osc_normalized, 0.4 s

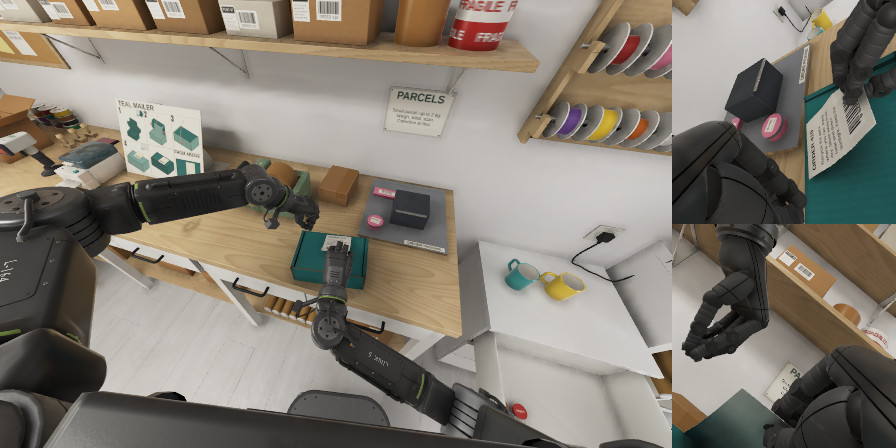R 467 41 991, 86 -5 -50, 50 -3 87, 0, tips 12 35 104, 18 43 105, 3 44 105, -10 42 101, -23 40 92. L 531 125 1004, 6 3 -100, -45 89 0, 0, tips 12 -34 103, 18 -41 105, 3 -40 105, -11 -42 102, -23 -44 92. Base. Head 6 49. Camera 131 9 1483, 65 6 -75, 10 -100 0

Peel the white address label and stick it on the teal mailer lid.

[-0.072, 0.000, -0.123, 0.000, 0.000, 0.000, 1.00, 0.000, 0.000, 0.000, 0.000, 0.000, 0.000, 0.000, 0.000, 0.000, 0.000, 0.000, 0.000, 0.000, 0.000, 0.000, 0.000, 0.000, 0.000, 0.000, 0.000, 0.000, 1.00, 0.000, 0.000, 0.000, 0.000, 0.000, 0.000, 0.000, 0.000, 0.000, 0.000, 0.000, 0.000, 0.000, 0.000, 0.000, 0.000, 0.000, 0.000, 0.000, 0.000]
